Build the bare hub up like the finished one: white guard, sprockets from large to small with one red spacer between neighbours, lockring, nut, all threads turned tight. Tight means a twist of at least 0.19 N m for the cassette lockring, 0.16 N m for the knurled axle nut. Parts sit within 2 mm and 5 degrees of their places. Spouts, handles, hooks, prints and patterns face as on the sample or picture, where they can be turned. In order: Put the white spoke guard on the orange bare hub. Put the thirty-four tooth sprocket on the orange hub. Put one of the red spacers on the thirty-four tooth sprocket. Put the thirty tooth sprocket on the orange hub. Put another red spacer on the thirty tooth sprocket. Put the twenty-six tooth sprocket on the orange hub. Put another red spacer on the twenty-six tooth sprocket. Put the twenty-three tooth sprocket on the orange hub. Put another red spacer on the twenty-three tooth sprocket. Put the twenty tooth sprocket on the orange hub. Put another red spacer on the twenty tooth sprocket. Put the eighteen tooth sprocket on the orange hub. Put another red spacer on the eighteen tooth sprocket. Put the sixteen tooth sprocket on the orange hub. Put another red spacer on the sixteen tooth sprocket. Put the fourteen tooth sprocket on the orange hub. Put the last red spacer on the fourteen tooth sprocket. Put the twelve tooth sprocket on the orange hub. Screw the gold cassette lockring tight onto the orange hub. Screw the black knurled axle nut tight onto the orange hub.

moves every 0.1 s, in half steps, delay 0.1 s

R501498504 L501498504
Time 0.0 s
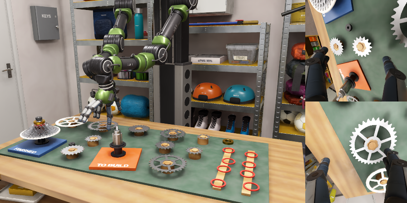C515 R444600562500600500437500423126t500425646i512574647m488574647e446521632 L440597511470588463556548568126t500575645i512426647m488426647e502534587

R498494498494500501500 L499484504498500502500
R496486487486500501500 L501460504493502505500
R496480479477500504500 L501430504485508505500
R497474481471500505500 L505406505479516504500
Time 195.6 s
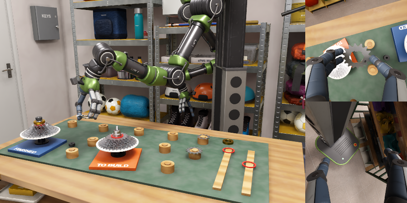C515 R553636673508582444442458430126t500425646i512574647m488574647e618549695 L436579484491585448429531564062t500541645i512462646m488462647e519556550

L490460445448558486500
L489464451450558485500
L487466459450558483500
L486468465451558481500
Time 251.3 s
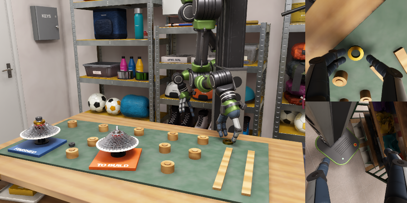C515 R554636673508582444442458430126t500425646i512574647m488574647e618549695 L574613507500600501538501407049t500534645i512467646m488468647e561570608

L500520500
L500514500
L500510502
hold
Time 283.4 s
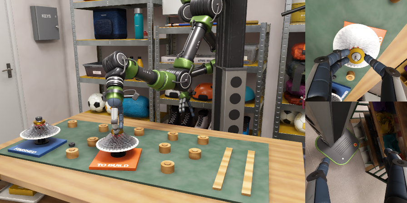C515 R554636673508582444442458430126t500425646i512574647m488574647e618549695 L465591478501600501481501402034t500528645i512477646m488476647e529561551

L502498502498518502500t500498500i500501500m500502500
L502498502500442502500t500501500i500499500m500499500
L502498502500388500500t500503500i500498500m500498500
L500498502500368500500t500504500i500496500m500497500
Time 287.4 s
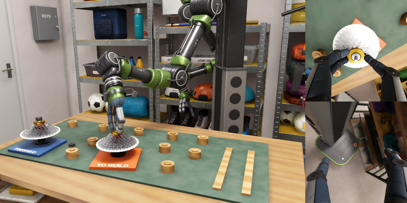C515 R553636673508582444442458430126t500425646i512574647m488574647e618549695 L465591478500600501558501419038t500529645i512475646m488473647e519554546

L502496500498446498500t500502500
L504496501500476500500i500496500m500497500
hold
L504496503500498500500
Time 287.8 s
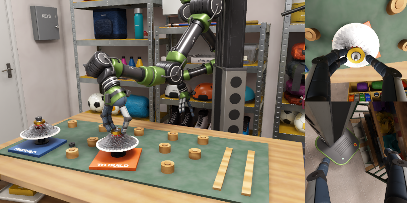C515 R553636673508582444442458430126t500425646i512574647m488574647e618549695 L465591478500600500581500442044t500532645i512471647m488470647e516551543

hold
hold
hold
hold
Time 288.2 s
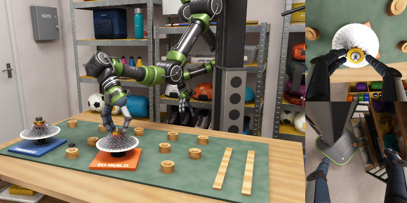C515 R553636673508582444442458430126t500425646i512574647m488574647e618549695 L466591478500600500582500442045t500532645i512469647m488470647e516551543

L502500502
hold
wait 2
Lt500492500i500508500m500509499
Lt500489500i500512500m500512499
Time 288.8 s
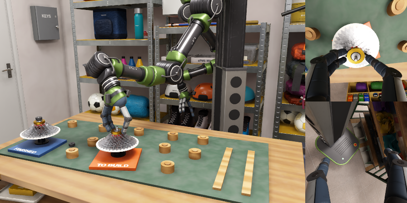C515 R553636673508582444442458430126t500425646i512574647m488574647e618549695 L465591478500600500582500442043t500530645i512470647m488470647e516551543

Lt500489500i500512500
Lt500495498i500503499m500503499
Lt500485494i500510496m500510496
Lt500478490i500515493m500516494
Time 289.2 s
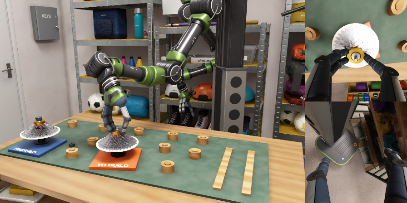C515 R553636673508582444442458430126t500425646i512574647m488574647e618549695 L465591478500600500582500442035t500527645i512475647m488475647e516551543

L502498502500506500500t500483494i500512496m500512496
L501498504500518500500t500480493i500517495m500516495
L501498504500528500500t500482494i500516495
L501498504500532502500m500515496
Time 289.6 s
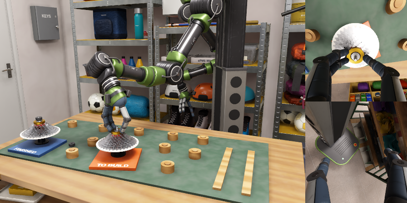C515 R553636673508582444442458430126t500425646i512574647m488574647e618549695 L465591478501600500576499435032t500525644i512475646m488476646e517551544

L501498504500534502500t500480493i500518495m500517495
L502498502500534500500t500477492i500520494m500519494
L502498502500534500500t500474490i500522493m500521493
L504500503500534500500t500477492i500520494m500519494
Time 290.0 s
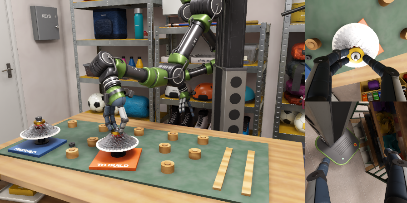C515 R553636673508582444442458430126t500425646i512574647m488574647e618549695 L465590478500600499562499421025t500520643i512478646m488480646e519554546

L504504503502534500500
L504504503502536500500t500480492
L504504503500534500500
L504504503500534500500t500478491i500517494m500517493
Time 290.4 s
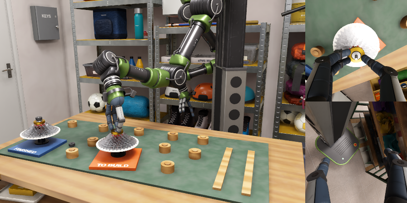C515 R553636673508582444442458430126t500425646i512574647m488574647e618549695 L465590478500600500544500410024t500521643i512479645m488480646e521556548

L504504501500530500500
L504504501500524500500t500477490i500518494m500518493
L504504501500518500500
L504504501500514500500
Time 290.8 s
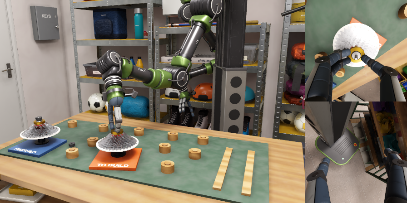C515 R553636673508582444442458430126t500425646i512574647m488574647e618549695 L465590478500600500530500405024t500521643i512479645m488480646e523558549

L502498500500496500500
hold
L502498500500492500500
hold
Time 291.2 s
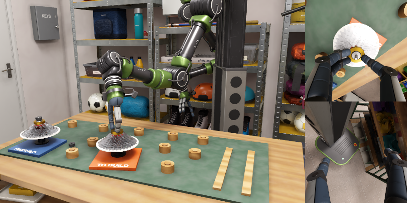C515 R553636673508582444442458430126t500425646i512574647m488574647e618549695 L465590478500600500531500405024t500521643i512479645m488480646e523557549

hold
Lt500480492i500516495m500516494
L502496500t500492498i500505498m500505498
Lt500507501i500493500m500492500
L502492500t500513502i500489501m500488501
L502486502t500515502i500487501m500486501
L495478505500502500500i500492501m500491501
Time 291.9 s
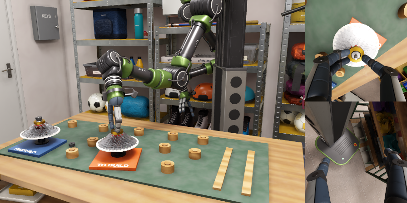C515 R553636673508582444442458430126t500425646i512574647m488574647e618549695 L465590478500600500532500405038t500528645i512473646m488473646e523557548

L465476522500512500500t500504500m500497500
L430478540500524500500t500495500i500504500m500505500
L402486557500532500500t500491500m500505500
L388492565500538500500t500495500i500505500m500505500
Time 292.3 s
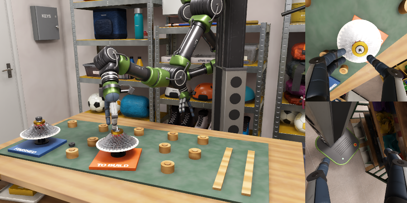C515 R554636673508582444442458430126t500425646i512574647m488574647e618549695 L458586482500600500523500403046t500532645i512469646m488469647e518555549

L384498566502540500500t500495500i500505500m500505500
L382502566502540500500t500496500i500505500m500505500
L385512564502538502500i500505500
L389526563502538502500t500494498i500504499m500505499
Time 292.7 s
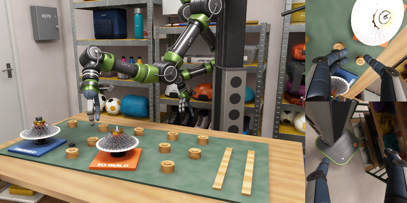C515 R553636673508582444442458430126t500425646i512574647m488574647e618549695 L437586493501600501500501400034t500525645i512475646m488475647e508549552

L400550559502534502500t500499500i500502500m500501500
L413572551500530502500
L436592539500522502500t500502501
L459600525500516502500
